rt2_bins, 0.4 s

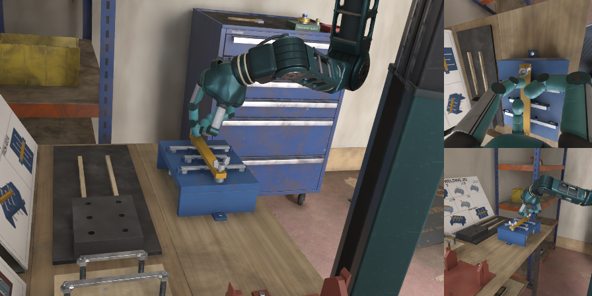R 341 135 101, 41 -6 -91, -90 13 -42, 14, tips 0 7 149, 17 10 112, -17 10 113. Base. Camera 213 987 442, 7 -91 -40, -98 -14 13

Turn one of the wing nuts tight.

0 138 115 128 128 128 128 238 128 125 130 128 128 128 128 128 128 128 128 128
